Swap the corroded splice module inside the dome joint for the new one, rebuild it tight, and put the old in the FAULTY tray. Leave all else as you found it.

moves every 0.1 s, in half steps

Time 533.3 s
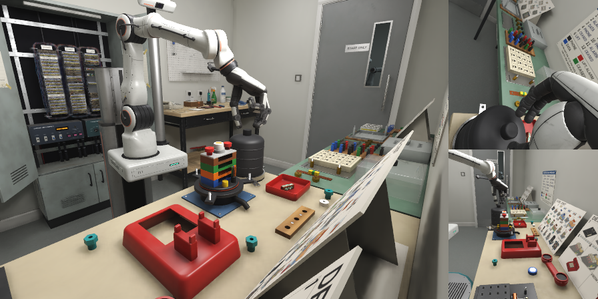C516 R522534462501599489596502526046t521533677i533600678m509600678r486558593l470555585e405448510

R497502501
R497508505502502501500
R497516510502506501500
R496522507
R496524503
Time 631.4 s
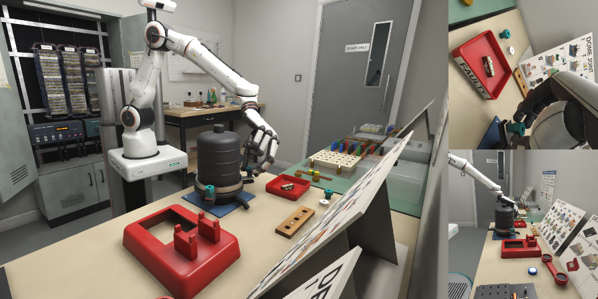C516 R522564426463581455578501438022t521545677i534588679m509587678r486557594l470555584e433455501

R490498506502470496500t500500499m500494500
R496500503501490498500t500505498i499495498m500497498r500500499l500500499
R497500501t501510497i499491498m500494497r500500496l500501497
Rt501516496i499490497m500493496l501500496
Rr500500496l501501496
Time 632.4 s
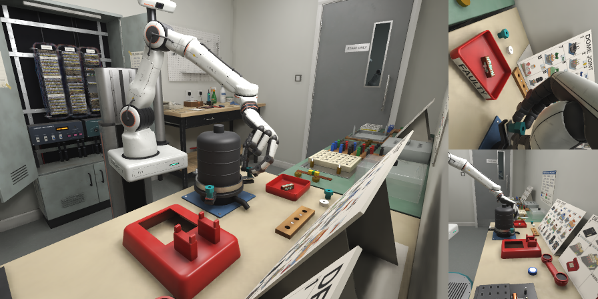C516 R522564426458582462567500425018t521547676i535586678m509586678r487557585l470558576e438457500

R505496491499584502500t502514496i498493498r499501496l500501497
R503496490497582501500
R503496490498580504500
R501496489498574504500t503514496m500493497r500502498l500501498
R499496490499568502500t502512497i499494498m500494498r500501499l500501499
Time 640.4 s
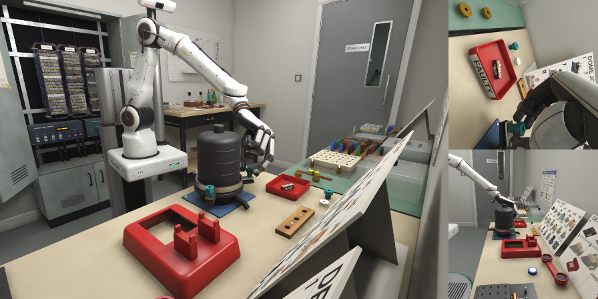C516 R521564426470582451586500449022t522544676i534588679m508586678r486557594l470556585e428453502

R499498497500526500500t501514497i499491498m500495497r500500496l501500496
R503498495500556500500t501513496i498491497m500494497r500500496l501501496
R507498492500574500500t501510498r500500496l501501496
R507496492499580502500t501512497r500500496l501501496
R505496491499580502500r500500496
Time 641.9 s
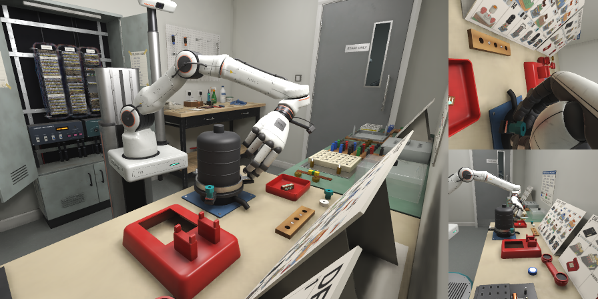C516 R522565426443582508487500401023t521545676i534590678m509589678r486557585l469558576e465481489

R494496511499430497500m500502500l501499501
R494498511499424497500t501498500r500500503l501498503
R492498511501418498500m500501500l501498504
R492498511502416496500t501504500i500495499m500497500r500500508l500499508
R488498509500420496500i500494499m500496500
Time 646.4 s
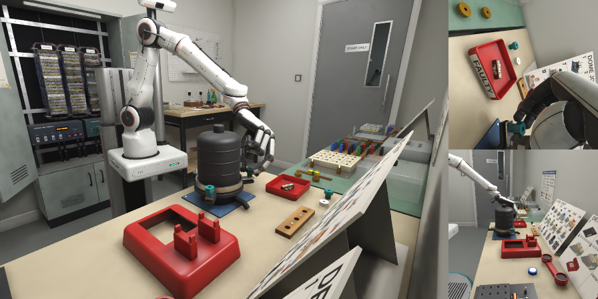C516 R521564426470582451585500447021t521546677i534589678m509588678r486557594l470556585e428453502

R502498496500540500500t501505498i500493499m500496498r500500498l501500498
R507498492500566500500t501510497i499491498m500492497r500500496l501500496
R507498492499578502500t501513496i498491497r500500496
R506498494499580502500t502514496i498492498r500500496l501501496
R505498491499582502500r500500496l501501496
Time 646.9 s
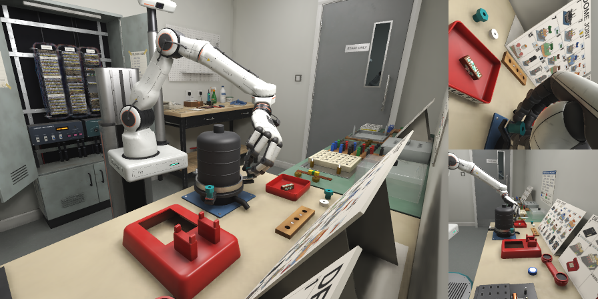C516 R522564426447583479537500407018t521547676i534586678m509585677r486557589l470556580e447463498

R503496490499580502500m499494498r500500496
R500496491498574504500r499501496l500501497
R500498491498572504500t502513497r499500497
R499498493501552503500t501506499i499496499m500497499r500500499l500500499
R499498497501522503500t500499500i500499500m501500500r501500502l501499502
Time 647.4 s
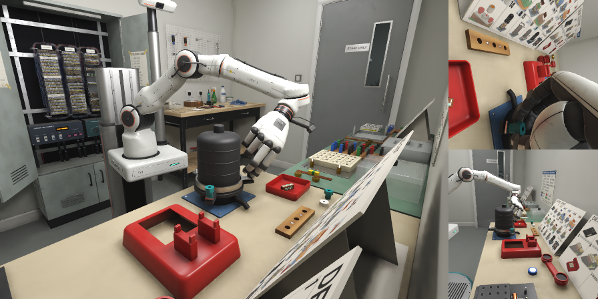C516 R522565425445582513478501402018t521546676i534587679m509586678r486557584l470557576e466483488

Rt501499500i500501500m501501500l501499502
R499498502499502502500t501498500i500502500m500502500
R498498504500484500500t500498499i500502499m500502499
R496498507500454500500t500496500i500503500m500502499
R494494511500434500500t500498500i500503500m500503499
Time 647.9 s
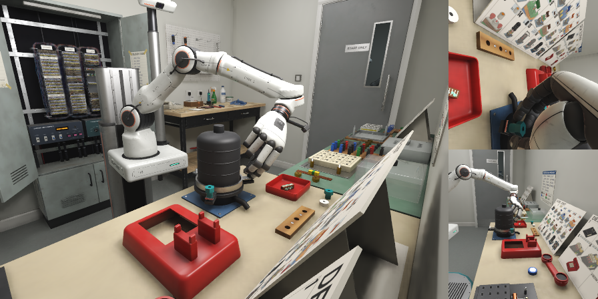C516 R522565426442581501499500400026t521543676i534591678m509589677r487557587l470556578e464479490

R494496511501426498500i500503500m500503500r499500501l500500501
R494498511502422496500
R492498511500418496500i500497500m500500501r499500507l500499506
R490496510500418496500t500504501i500494500m500496501l500499506
R488498509502420496500i500494500
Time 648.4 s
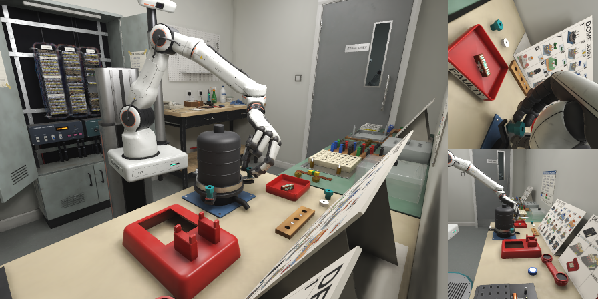C516 R522564426456581461567501426023t521544677i534588679m509589678r486557593l470555584e441459500

R486498508502424496500i500493500m500494500
R489498508502450496500t500501500i500499500m500494500
Rt500502499i499497499m500499499
Rt501507498i499494498m499496498r500500499l501500499
R497500501501506498500t501513497i499492498m499494497r500500496l501500496
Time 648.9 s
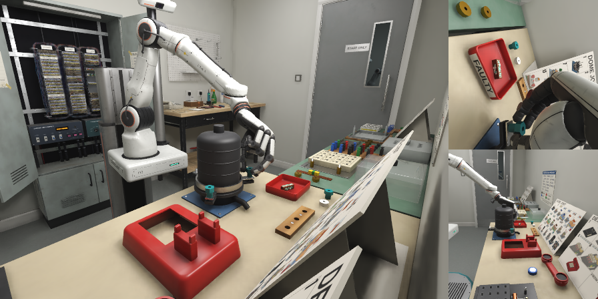C516 R521564426470582451585500448019t521546677i534587679m509587678r486557593l470555584e428453502

R501498498500532500500t502516495i498490497m499492496
R506496494500560500500r500500496l501501496
R508496493500574500500t501514496r500500496l501501496
R507496492497582501500r500500496
R505496491496582503500m500494498r500501496l500501497
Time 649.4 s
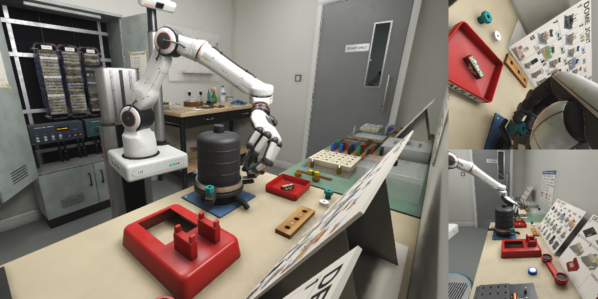C516 R522565426448582477540500408017t520548676i534586678m508586678r486557586l470557578e446462498

R503496490498580504500r500501496l500501497
R501494489499574502500
R501494489499572502500t503514496r499501496l500501497
R499496493499558502500t502509497i499494498m500496498r500501499l500500499
R498496495499532502500t500501500i500499500m500499500r500500501l500500501
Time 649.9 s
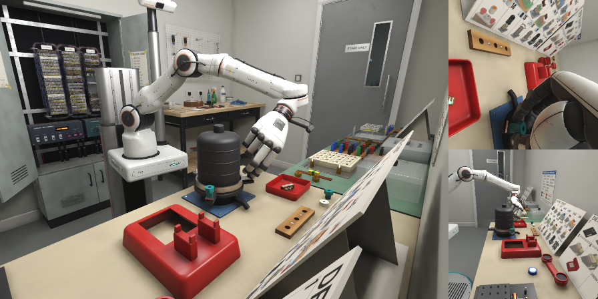C516 R522565426445583512479500402017t520548676i534586678m508587678r486558582l469558574e465482488

R498496499t500499500i500501500m500501500
R497496501501502503500t500498500i500502500m500501500
R497496501501490503500t500498500i499502500m500502500r500500501
R496496503500462500500t500497500i499502500m500502499
R495496509498440499500t501495500i499505499m500505499r500499503l500500502
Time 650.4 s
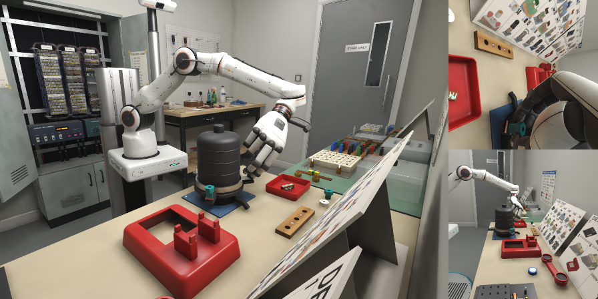C516 R522565426443582507489501401023t520545676i534589679m508589678r486558584l469558576e464480489

R495496513498428499500i500504499m500503499r500499506l501498505
R494498511501424498500t501497500i500502499l501498505
R493498510502420496500m501500500r499501505l501499505
R490498510502416496500t501505500i500496500m501496500r499501505l500499505
R487498511500418496500
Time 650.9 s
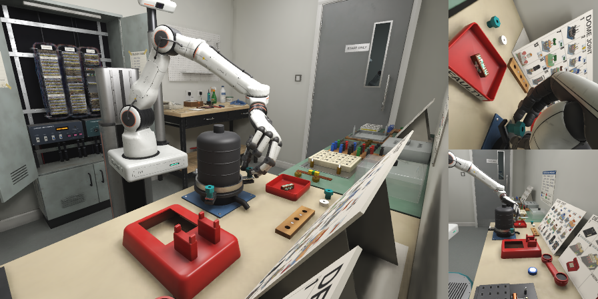C516 R522564426454581463564501423026t521543676i534591678m509591678r486557593l470555584e443460499

R486498508502420496500i500496500m500496500r500500502l500500502
R489498508502442496500t500499500i500496500m500496500
R494498503502472496500i500496500m500496500
Ri500501500m500499500
R497500501501502498500t500506499i499498499m500498499r500500499l501500499
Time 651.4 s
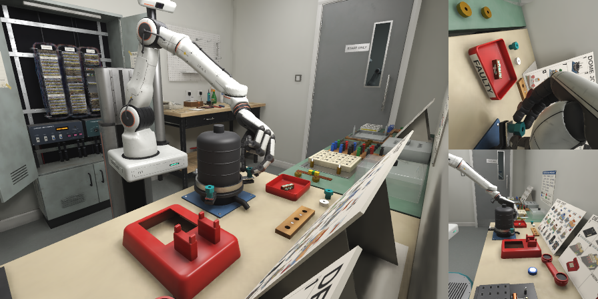C516 R521564426470582451586500448022t521544676i534588678m509587678r486557594l470556585e428453502

R498498499501524498500t501512497i499496498m499496498r500500496l501500496
R503498495500554500500t501515496i499493498m499494497
R508498493499572502500t501508498i499495499m500495498r500500496l501501496
R507496492499578502500t501509497i499494498r500500496l501501496
R505496491499580502500t501511497m500495498r500500496
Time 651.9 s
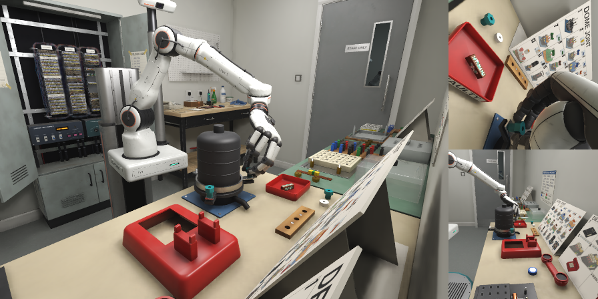C516 R522565426449582475545500411018t521547676i534588678m509586677r486557588l470557579e444461499

R506498489499580502500t501512497i499493498r500501496l500501497
R503496490498576504500m499494498r500501496l500501497
R501496489498572504500r500501496l500501497
R500496491499566502500t501509498i499495499m500496499
R498498495499540502500t500503499i500498499m500498499r500500501l500500501
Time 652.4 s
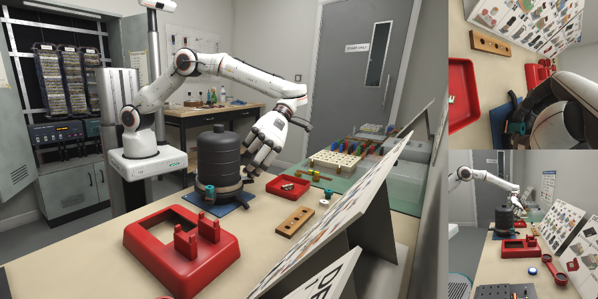C516 R522565426445582511480500402018t520547676i534587678m509586678r486558583l470558575e465481488

R498498499499514502500t500499500i500500499m500500499r500500503
R497496501501502503500t501498500i500501500m500501500
R498496499502496501500t501498500i500502500m500501500r500500501
R498496504500472500500t500497500i500502500m500502500
R496496507500444500500m500502499
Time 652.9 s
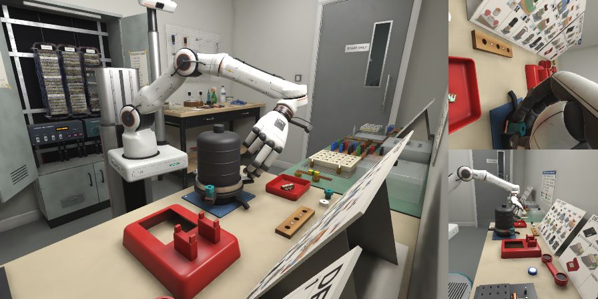C516 R522565426443582508486501401023t521545676i534590678m509589678r486558585l469558577e465481489

R494496511498432499500t500498500i499500500m500502500r500500501l501499501
R494498511499424497500t500498500i499500500m500502500r500500503l501498503
R493498512500420496500i500501500l500498506
R492498511502418496500t501503500i500498500m500497500r499499507l500499507
R488498509502418496500i500497500m500496500
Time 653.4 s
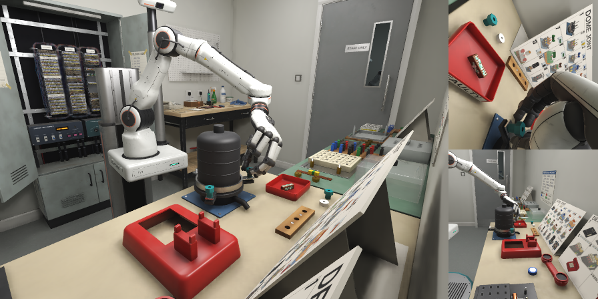C516 R522565426453581466560501420025t521544676i533590678m509590678r486557591l470555583e445461499

R486498508502418496500t501504500m500496500
R486498508502432496500t500503500i500497500m500496500
R490498506502464496500t500498500i500501500m500496500
R495500502502486496500t500502499i500499499m500499499
R497500501501498498500t500507498i499496499m500496498r500501497l501500497
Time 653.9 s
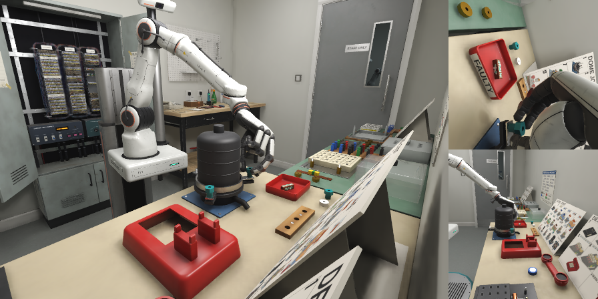C516 R521564426471582451586500449021t522546676i534589677m509587678r486557593l470556585e428453502

Rt501514496i499493498m500494497r500500496l501501496
Rr500500496
Rm500493497r500500496l501501496
R500498500500512500500t501511497r500501496
R504496497500542500500r500501496l501501497
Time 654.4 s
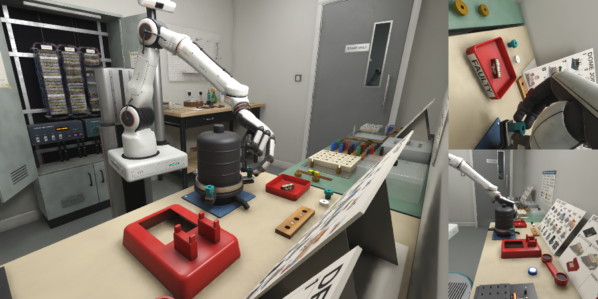C516 R521565426467582453582500442018t522548675i534588677m509586677r486557587l470557579e429454502

R507496495500568500500r500501496l500501497
R508498493499578502500i499494498r500501496l500501497
R507496492499582502500
R505496491496582503500i499494499m500494498r500501497l500501497
R503496490498578504500
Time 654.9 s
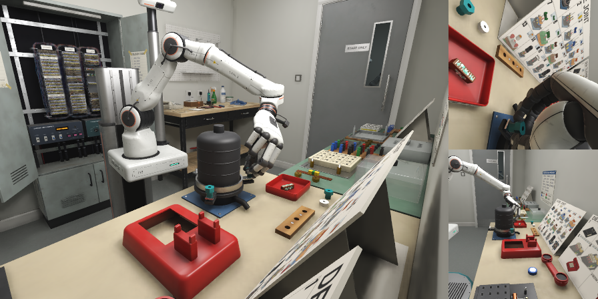C516 R522565426445582488522500402018t521548676i534588677m509586678r486558582l469559574e452467496

R503496490498574504500
R500496491499572502500t502511497i499495498m500495497r499501499l500501499
R499496493499552502500t501505499i499498499m500497499r500501500l500500499
Rt500499500i500500499m500500499r500500501l500500501
Ri500501500m500501500
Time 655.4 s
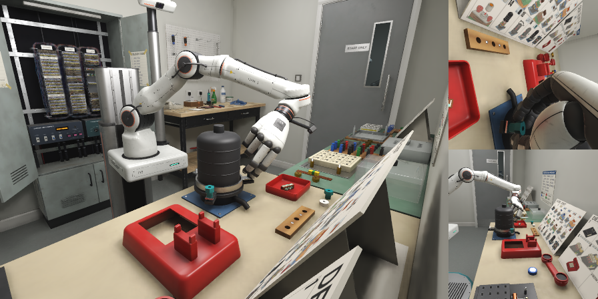C516 R522565426444582513478500402020t521547676i534589677m509588678r486559581l469559574e467483487

Rt500498500i500502500m500501500
Rt500497500i500502500m500501500
R497498501500500500500i500502500m500501500
R497498501m500501499
Ri500499500m500501499
Ri500499500
hold
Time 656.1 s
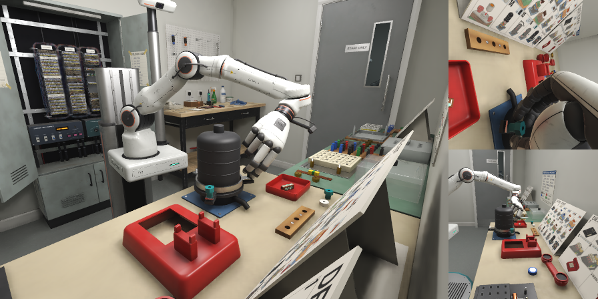C516 R522565426444582512479500402026t521544676i534591677m509591677r486559582l469559574e467484487

R496496503500480500500
R496498507500450500500m500499500
R496496512500432500500t500499500m500501500r500499503l501498503
R495498513499426497500t500498501i500501501l500499504
R493498510500420496500m500502501r500499508l501497507
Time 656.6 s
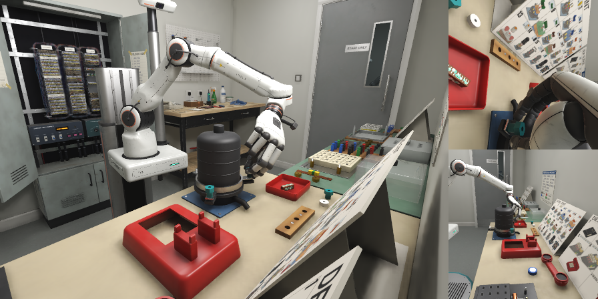C516 R522564426443581487523500403027t521543676i534591678m509591677r486558584l469558577e455469495

R490498510502418496500t501500501i500499501m500499501r500499510l501498508
R489498512502418496500t501505500i500494499m500496500
R488500509502420496500i500493500m500495500
R487500507502430496500t500505500i500493500m500495500
R490500506502456496500t499500500i499500500m500495500
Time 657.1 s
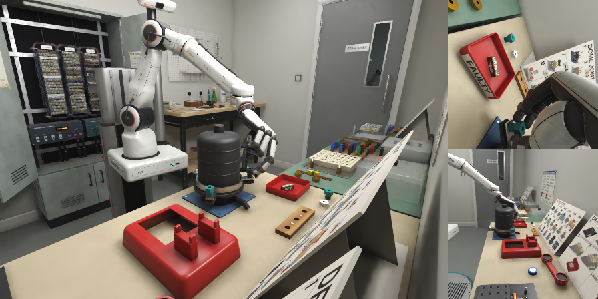C516 R521564426466581453582501443020t522545677i535587679m509587678r486557594l470556585e431454502

R494498503t500499500m500495500
Rt500504499i499493498m500498499r500500499
R497498501501510498500t501510497i499490498m500496497r500501496l501500497
R502498496500538500500t501516495i499488497m499493496r500500496
R506498494500566500500i498489497r500500496l501501496
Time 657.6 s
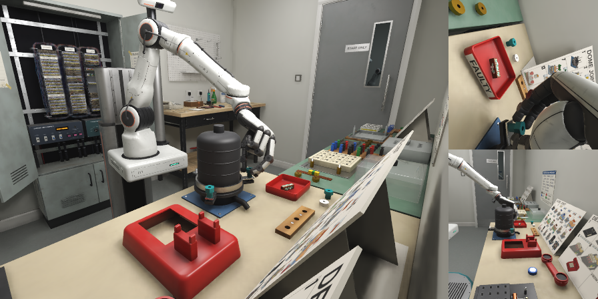C516 R521564426468582453583500444018t521547676i534587679m509586678r486557592l470556583e432455502

R508498493499578502500t501514496r500500496l501501496
R507496492499580502500r500500496
R505496491499582502500r499501496l500501497
R503496490499580502500t502515496r499501496l500501497
R500496491498574504500
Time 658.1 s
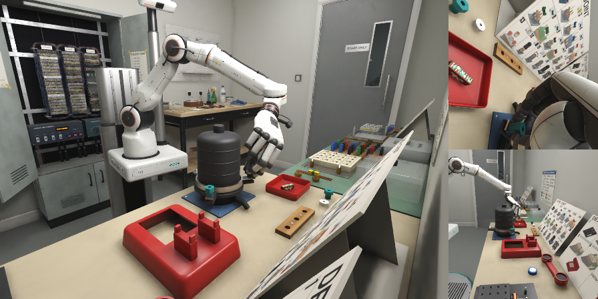C516 R522565426444583491516501401017t521547676i534585679m508585677r486558585l470558577e456470494

R500496491498572504500t503515496r500501496l500501497
R499496493499554502500t501507498i499495498m500497499r500500499l500500499
R499496497501526503500t500499500i500499500m500499500r500500502l500500501
R499496502t500499500i500501500m500501500
R499496502499502502500t500498500i500501500m500501499
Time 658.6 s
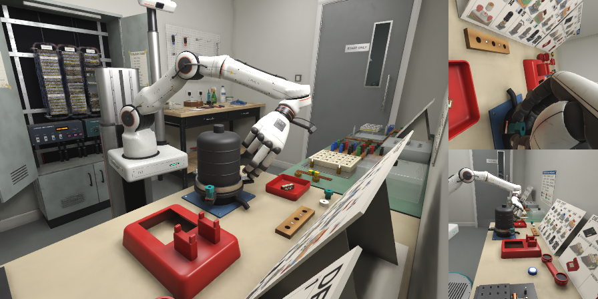C516 R522565426444582513478500402019t520546676i535587679m508586678r486558584l469558576e467484487

R498496504500486500500t500498500i500502499m500502499
R497496505500456500500t500497500i499502499m500502499
R495496509500436500500t501496500i499506499m500505500r500500503l500500502
R495498513501428498500t501497500i499505500m500504500r500501505
R494498511499422497500i500502500r500501505l500499502
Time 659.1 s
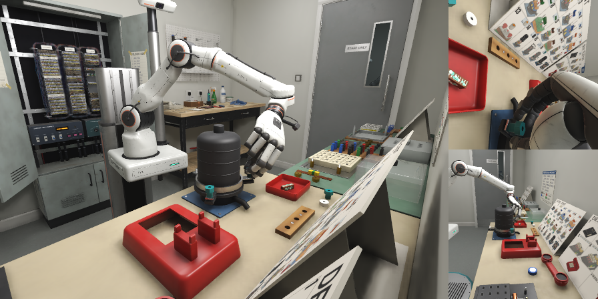C516 R522565426442581494512501401028t521542676i534592678m508591677r486558586l469558578e457471494

R492496511500418496500t501501500r500499506l501497507
R489498512502420496500t500505500i500494500m500496500
R488498509502420496500
R487500507502420496500t500504500i500494500
R487498507502448496500t500504500i500494499m501496500
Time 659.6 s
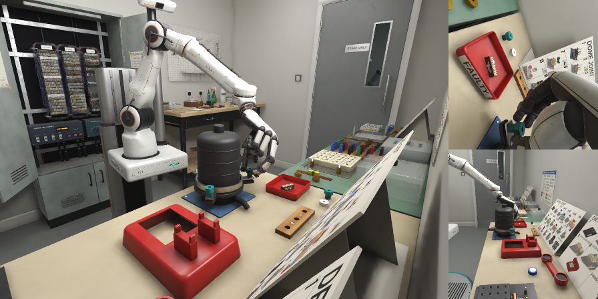C516 R522565426465581453580501441022t521545677i534588678m508589677r486557594l470555585e432455502

R491498504502478496500t500499500i500499499m501496500
Rt500501500i499497499m500500499
R497500501501504498500t501506498i499495499m499498499r500500498l501501498
R501498498500530500500t501513496i498492498m499495497r500500496l501501496
R506498494500560500500t501510497m500495498r500500496
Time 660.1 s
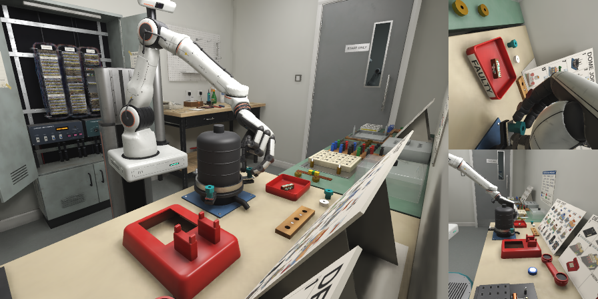C516 R521565426466582454581500441019t522548676i534587678m508588678r486557592l470556583e431454502

R507498492500576500500t500508498r500500496l501501496
R507496492499580502500t501510498r500500496l501501496
R505496491498580504500t501512497i499492498m500495499r500500496
R503496490498580504500m500495498r500501496l500501497
R501496489499578502500r500501496l500501497
